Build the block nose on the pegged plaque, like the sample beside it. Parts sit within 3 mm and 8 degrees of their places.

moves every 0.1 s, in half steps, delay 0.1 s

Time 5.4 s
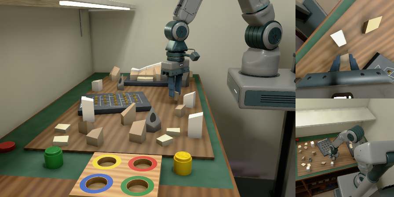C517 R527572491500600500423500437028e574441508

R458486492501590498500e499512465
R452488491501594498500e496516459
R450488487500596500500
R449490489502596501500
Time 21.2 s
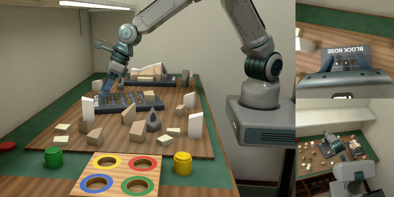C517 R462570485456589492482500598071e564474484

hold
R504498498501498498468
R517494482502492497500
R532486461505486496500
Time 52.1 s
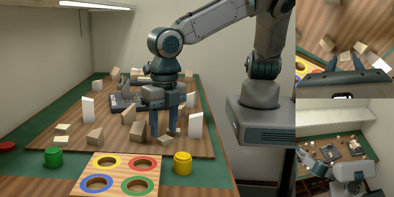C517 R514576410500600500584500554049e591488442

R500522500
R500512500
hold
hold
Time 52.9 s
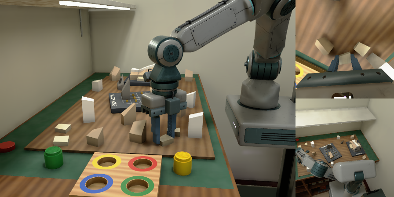C517 R514580410500600500584500554037e590489441

hold
R500498500
R500490500
R499476502500496500500
R495462509500478500500
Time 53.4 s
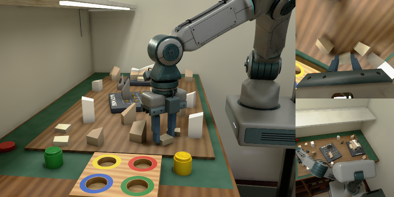C517 R514578410500600500584500555037e591489442

R490454517498456499500
R490458533499438497500
R493466549501424498500e492464542
R495474564500414500500e494460550
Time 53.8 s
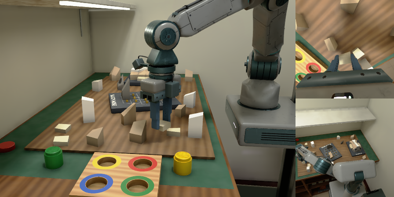C517 R512569417500600500554500584037e589482449

R497478574500408500500e494456559
R497484586500404500500e491454564
R496488590500402500500
R499492594500404500500
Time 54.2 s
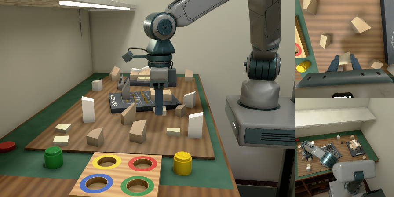C517 R512566434500600500488500599037e587472463

R500494597501404498500
R501498598501402498500
R500500597500402500500
R502500593500404500500e501478558
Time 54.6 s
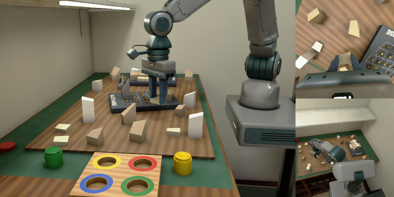C517 R512565454500600500427500568037e585465478

R502500589500406500500e502482552
R501500582500408500500e501484547
R500500576500416500500e501486542
R501502563500428500500
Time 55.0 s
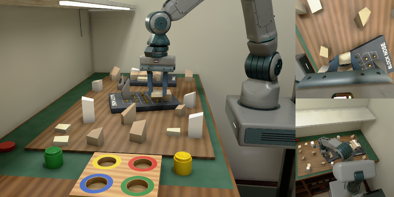C517 R512566472500600499400500509037e586462488

R501502547500444500500
R501500526500468500500
R501500510500488500500
hold
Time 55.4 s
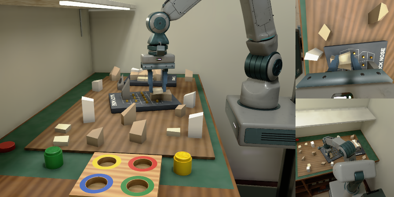C517 R512566478500600499402500482037e586461492

hold
R499524502
R499546506
R499544506
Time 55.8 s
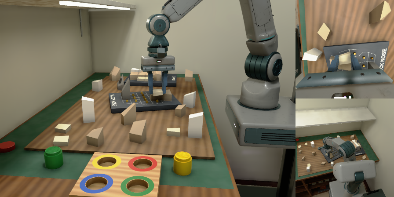C517 R512571479500600499402500482037e583462491

R501526503
R503514499
R501512498
hold
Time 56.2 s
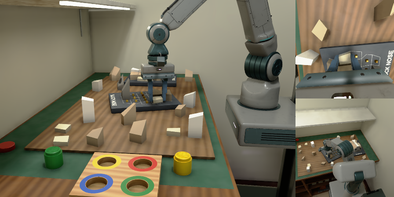C517 R512575479500600500402500482037e581463490

hold
R500502500
hold
R500502500500500500510
R500502500500500500508
hold
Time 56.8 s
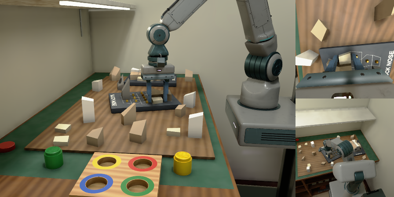C517 R512575479500600500402500482045e581463490

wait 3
R500492500
R500482500
R492464498500502500500
R479450500502506501500
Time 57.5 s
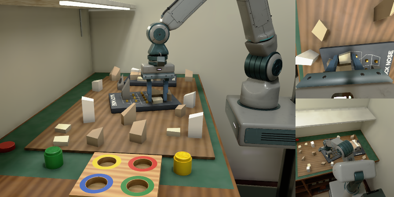C517 R512573479500600500402500482045e582462491

R468448523505508503500
R461454551510506503500
R452462579511504504500
R446472594511504504500e477508503
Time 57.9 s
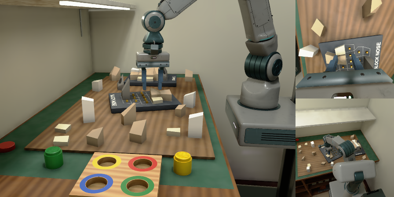C517 R505562486498600504401499487045e582462493

R440488604514502504500
R435502605515500502500
R431520603515498502500
R432532597513498501500
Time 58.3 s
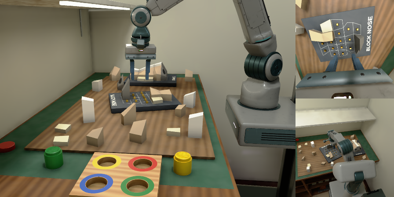C517 R492561507496599514401498488045e572467493

R435542585513496501500
R438544575512494500500
R448542562509494501500
R459536548508496502500
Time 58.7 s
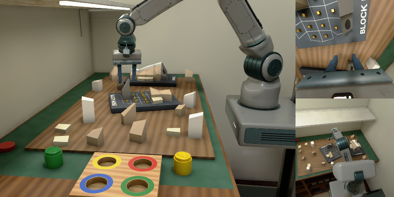C517 R479569525496597522401500484045e557476495

R478522526
hold
R500498500500500500500
hold
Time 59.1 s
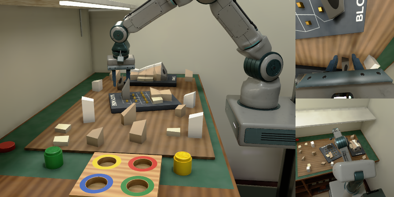C517 R475573530495597525401500483045e554478496

hold
R497508521
R492518542e484512512
R490522554e479516516
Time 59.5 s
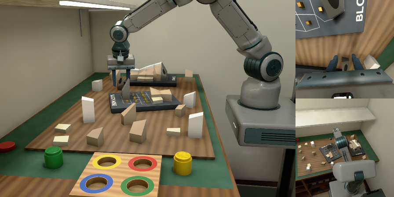C517 R474574533496597525401500483045e552480497

R493520549
R494516538501500503500
R495510525
R497504512500500500500
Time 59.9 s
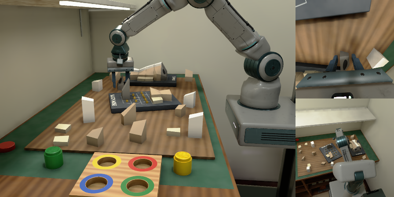C517 R472578542495597525401499483045e549482501

hold
hold
hold
hold
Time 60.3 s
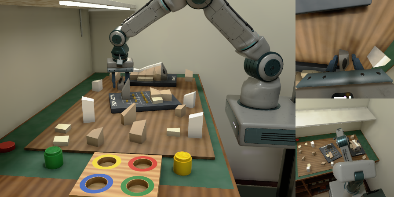C517 R472578543495597525401499483045e549482501

hold
R500500500500500500460
R500500500500500500460
R500500500500500500460
R500500500500500500490
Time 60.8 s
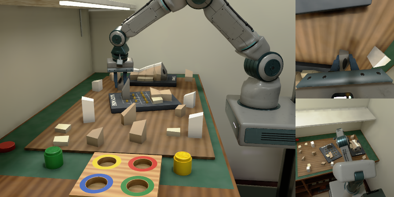C517 R472578543495597525401499483027e549482501

R500494500500500500490
R500484500500500500490
R503472488501500503500
R506464469503498506500
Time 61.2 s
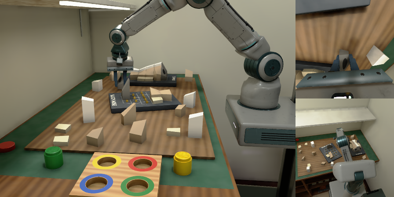C517 R472575542494597525401499483027e551481501

R510456446506496510500
R513450429506496513500
R513446413506498513500
R512444403505498512500
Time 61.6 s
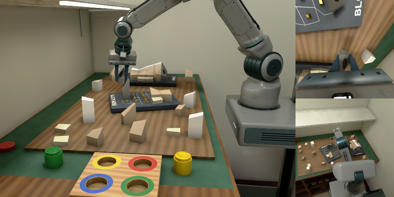C517 R475565528485595529402491480027e561473493

R512444394e551478456
R512442387
R514448379499502495500
R521458376495504488500
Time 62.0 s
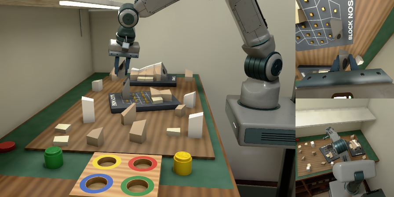C517 R478553504484594529403489480027e570470485

R528476383493504484500
R536494394494502483500
R531504423495500485500
R516504463e502506485
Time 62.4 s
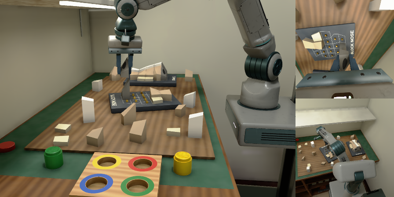C517 R484551482495596526402499482027e571471480

hold
hold
hold
R499500502
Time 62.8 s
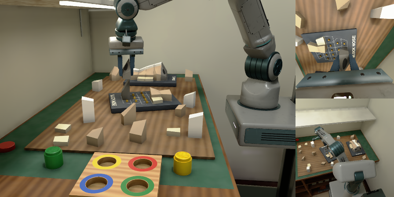C517 R485551481495597525402500482027e571472479

R499506502
R499534502
R499564502
R499570502
R501558503499500502500
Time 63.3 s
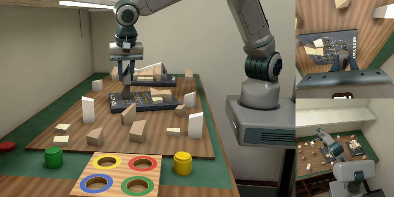C517 R484560481496597525402500482027e569474477

R502550501
R500548500
R498536499
R500522500
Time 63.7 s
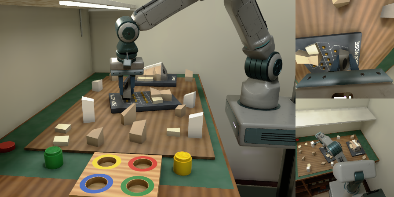C517 R484571482495597525402499482027e566476476

R500514500
R498514499
hold
hold
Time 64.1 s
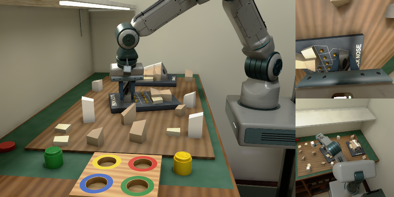C517 R484573482495597525402499482027e565477475

R498504499500498500510
R498504499500498500508
R499502502500500500500
hold
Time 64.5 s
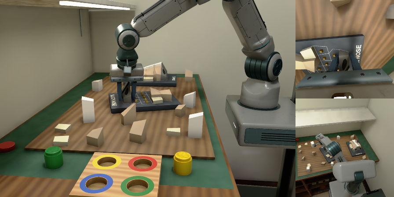C517 R484574481495597525402499481035e565477475

hold
hold
R500476500e508494498
R500452500
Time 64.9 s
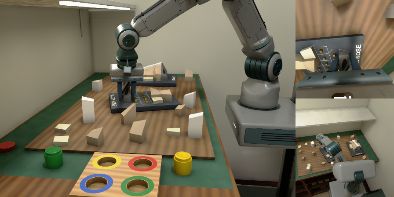C517 R484572482495597525402499482035e566477475

R501432498
R499426497500498500500
R491434476499488502500
R480450451501476503500
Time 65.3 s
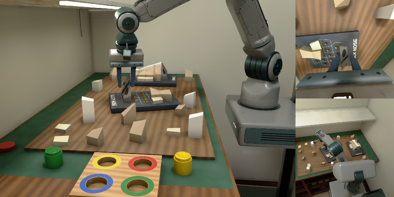C517 R484558480493597524402499478035e570473478

R468468426501466505500
R462480414500458507500
R455492402502450508500e487524470
R449502397504446509500e480534463
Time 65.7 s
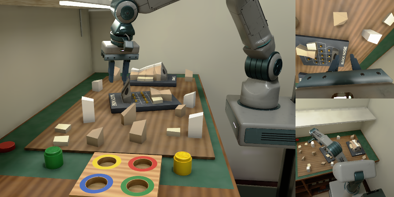C517 R476553463482596522413495451035e568476474

R442514393506444510500e474540462
R439520398507442511500e470546464
R434532407511444513500
R431542416511446513500
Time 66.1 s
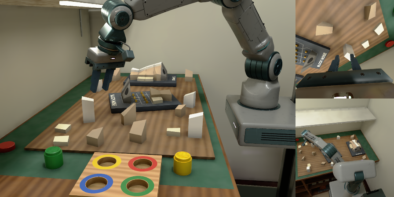C517 R463557441467593517441494420035e562486465

R425552434511450513500
R424558452511454513500
R432560470511460513500
R443552483510470510500
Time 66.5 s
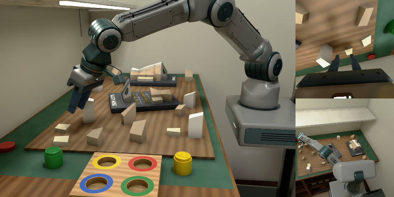C517 R448569429454588512471498404035e552499461

R465532496506484506500
R487512499501494503500
hold
hold
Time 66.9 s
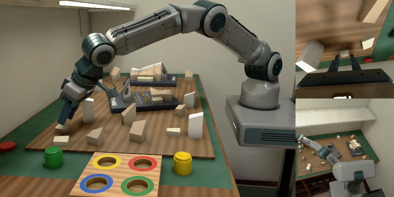C517 R444572428451587510479500402035e550503461

R499500502500500500512
R499500502
hold
hold
R500502500
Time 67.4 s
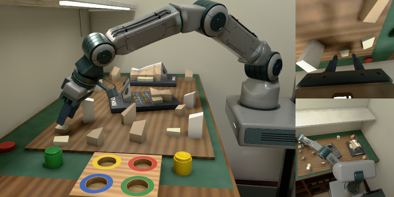C517 R444573429451587510479500402047e549503461

R502514501
R503526499
R503528499
R500522500
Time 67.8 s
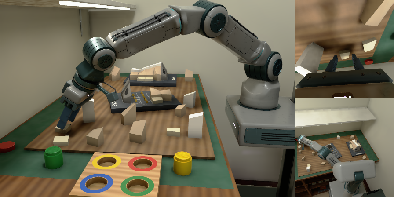C517 R444577428451587510479500402047e549504460

R499512502
hold
R500500500
hold
R500500500500500500460
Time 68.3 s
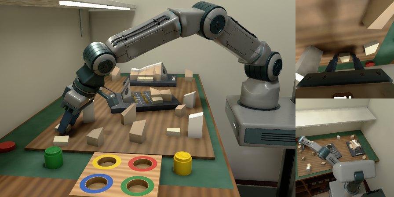C517 R444578428451587510479500402047e549505460

R502498501500500500460
R502498501500500500465
R500500500
R500500500
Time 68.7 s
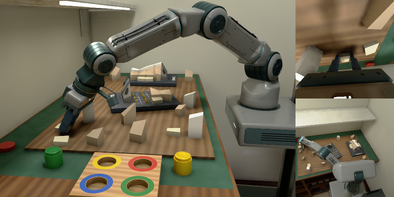C517 R444578428451587510479500402034e549505460

R500490500
R504478500500502500500
R529476503500516500500
R558484503499532497500
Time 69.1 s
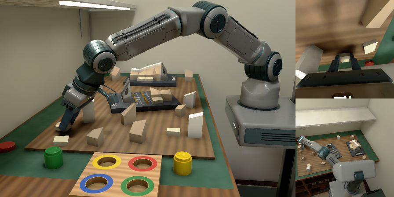C517 R445576429451587511477500403034e551503460

R581492503499544497500
R588500504501548498500e560478456
R583508504502546501500e555486456
R572510502503540502500
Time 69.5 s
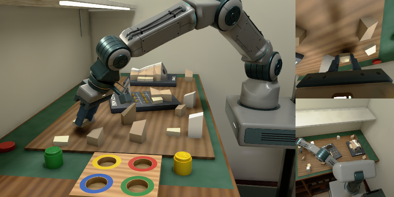C517 R461575429458587525448499414034e563497452

R544508504502526501500
hold
hold
R500500500
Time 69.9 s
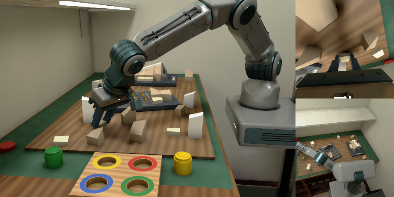C517 R469576430461586532436499423034e566497450

hold
R500506500
R500512500
R500516500
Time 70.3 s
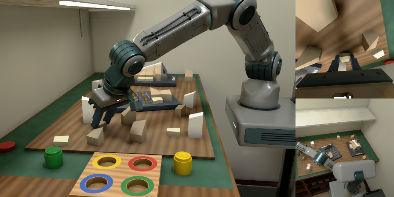C517 R469577430461587532436499423034e565497449

R500512500
R499508502
hold
hold
R499504502500500500526
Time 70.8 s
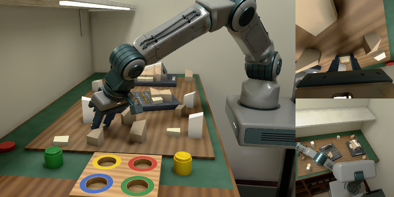C517 R469578430461587532436499423034e565498449

hold
hold
hold
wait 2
R500490500
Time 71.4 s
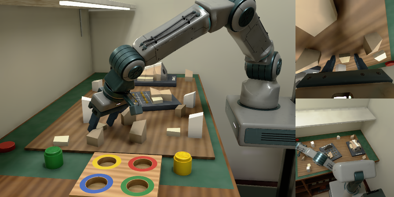C517 R469579430461587532436499423060e565498449

R502480501498500499500
R511462509490510494500
R522446517476520489500
R534438529469528482500
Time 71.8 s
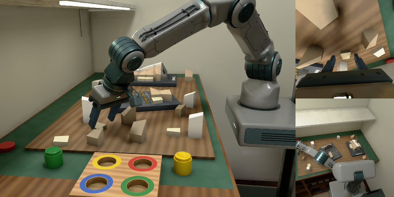C517 R471572431467590527431496428060e565493454

R546438536466534476500
R554448538465538473500
R559458538468538472500
R559480534471536474500
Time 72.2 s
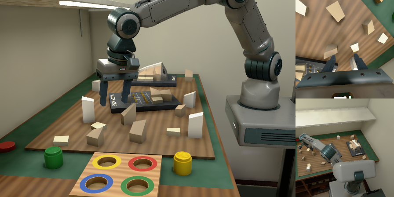C517 R482561439488599509414495450060e567481467

R553498524478530478500e512472532
R534504513487518486500
hold
hold
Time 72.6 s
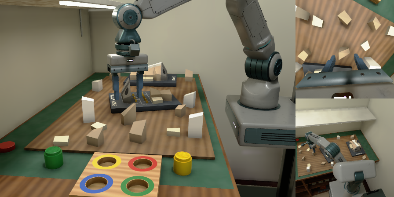C517 R489561442499600499407499463060e568476472

hold
R499530502
R499558502
R500572500
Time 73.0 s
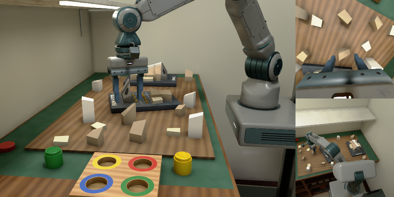C517 R489567443500600499407499463060e567478471

R500566500
R500550500
R500530500
R502512501
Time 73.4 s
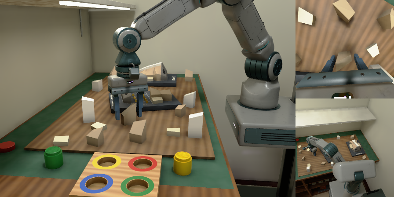C517 R489577442500600500407500463060e564481470

hold
R500500500
hold
R500500500500500500460
R500500500500500500460
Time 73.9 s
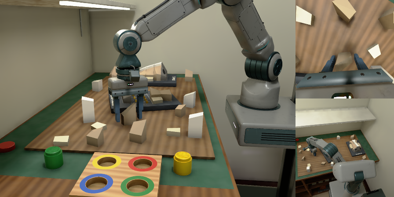C517 R489578442500600500407499463056e564481470

R500500500500500500460
R500500500500500500490
R500498500500500500490
R500488500500500500490
R500476504500504500500
